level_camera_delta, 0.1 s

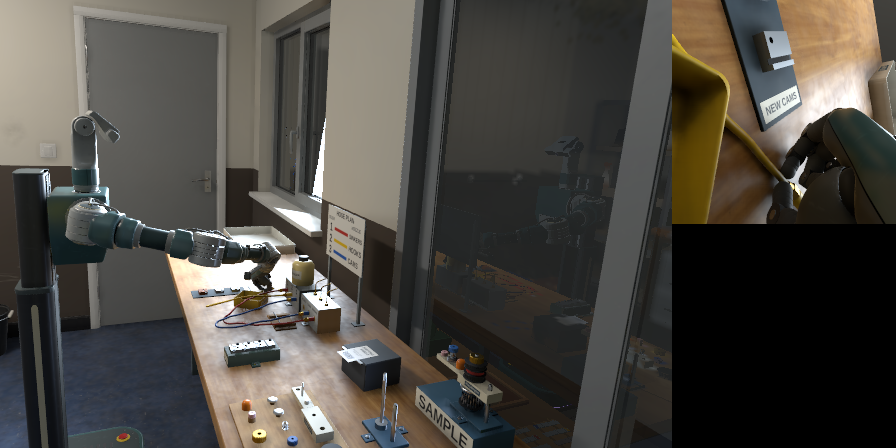R -236 653 1775, 34 89 31, -74 5 67, 0, tips 18 38 106, 19 56 108, 7 43 73, -10 40 65, -22 39 59. Base. Camera 653, 1 20 98, 100 -5 0

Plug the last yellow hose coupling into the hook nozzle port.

R501499499500500500500t501506497i501494498m500500497r500500497l501500498 B500500500
